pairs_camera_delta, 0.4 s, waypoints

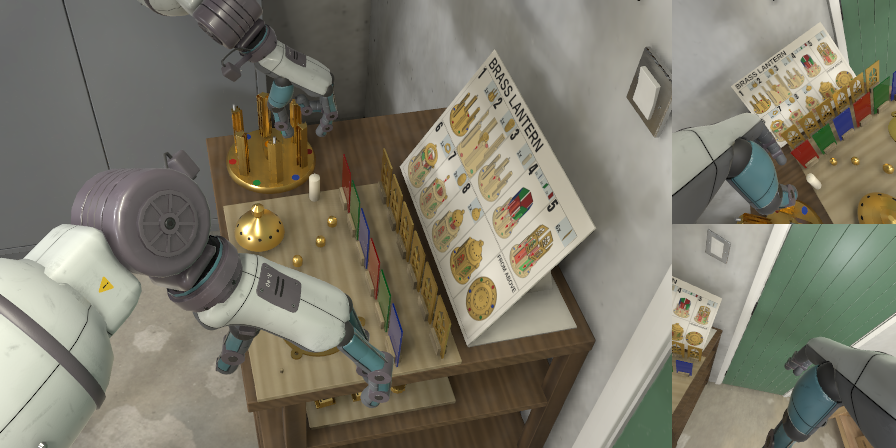R -36 142 779, -2 66 75, 99 11 -7, 119, tips 21 -14 152, 30 130 154, 6 130 155. L -55 -168 1394, -2 67 74, -100 6 -8, 21, tips 22 -29 153, 23 -87 155, 9 -54 93. Base. Camera 1109, 2 -66 -75

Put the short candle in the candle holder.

R: position x=+1 y=+1 z=+0 thumb thumb_x=+0 thumb_y=+0 thumb_z=+0 middle middle_x=+0 middle_y=+0 middle_z=+0 | L: position x=+13 y=+26 z=+5 rotation rx=+1.4 ry=-22.4 rz=-25.2 grip=-1 thumb thumb_x=+0 thumb_y=+0 thumb_z=+0 index index_x=+0 index_y=+0 index_z=+0 middle middle_x=+0 middle_y=+0 middle_z=+0 | base forward=+0 left=+0 turn_left=+0.0
